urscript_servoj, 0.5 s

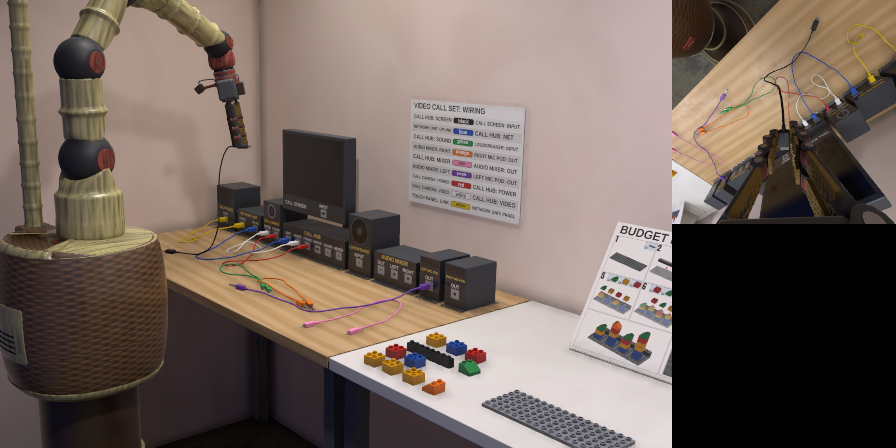R joints -19 -1 29 88 -11 59 64, 574 140 1171, 15 -12 -98, 65 76 1, 18. Torso joints 250. Base. Camera -850 -1828 1451, 66 72 -21, 74 -68 0
servoj([-0.3279, -0.0226, 0.4999, 1.5328, -0.1840, 1.0317, 1.1221])
rq_move(221)
set_torso([0.250])
set_base([0.000, 0.000, 0.0000])

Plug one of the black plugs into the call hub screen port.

servoj([-0.1674, 0.1069, 0.6293, 1.5604, -0.1599, 0.6675, 0.6586])
rq_move(254)
set_base([0.000, 0.000, 0.0002])
